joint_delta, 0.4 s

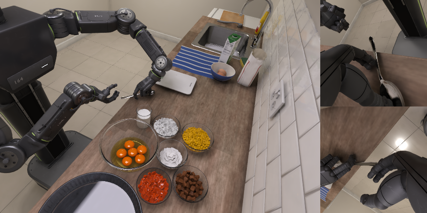R joints 38 14 -57 117 51 -66 172, 398 162 97, 14 99 2, 3 2 -100, 30, tips 13 18 105, 20 60 105, 6 61 105, -8 34 55, -18 33 49. L joints 93 50 -114 77 134 -80 -112, 484 273 14, 1 0 -100, 59 81 1, 65, tips 13 0 105, 20 -78 106, 5 -77 105, -8 -34 55, -18 -33 50. Torso joints 743. Camera 798 -341 664, -22 65 -73, 90 42 10

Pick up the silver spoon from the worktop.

R499499501499500499499499t500500500m500500500r500500500l500500500 L579441350481572489371484t500489500i500505500m500503500r500500497l501499497
